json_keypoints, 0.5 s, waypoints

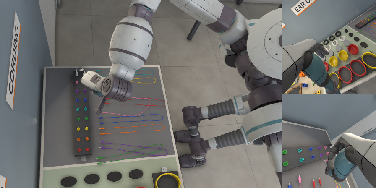R 765 -78 84, -12 -19 -97, 70 -71 5, 0, tips 24 47 133, 27 68 136, 9 56 79. L 435 518 253, 0 0 -100, -100 0 0, 119, tips 21 14 152, 30 -130 154, 6 -130 154. Base. Camera 805 437 1068, -22 -44 -87, -98 11 19
{"right": {"points": [779.8, -55.5, 200.7, 758.0, -71.0, 83.3, 772.0, -85.3, 84.3], "thumb": [24.2, 47.4, 133.4], "index": [27.3, 68.5, 135.7], "middle": [9.0, 56.0, 79.3]}, "left": {"points": [434.9, 517.5, 372.7, 365.5, 517.5, 252.7, 504.5, 517.5, 252.8], "thumb": [21.4, 13.6, 151.9], "index": [29.9, -129.6, 153.6], "middle": [5.8, -130.1, 154.5]}, "base": [0.0, 0.0, 0.000]}

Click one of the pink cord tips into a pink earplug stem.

{"right": {"points": [816.2, -37.8, 177.3, 796.4, -114.7, 86.8, 816.1, -117.8, 87.3], "thumb": [25.2, 55.4, 129.4], "index": [28.7, 62.3, 132.3], "middle": [9.0, 56.2, 79.0]}, "left": {"points": [435.1, 517.8, 372.4, 365.6, 517.9, 252.4, 504.6, 517.8, 252.5]}, "base": [-0.1, -0.1, 0.000]}
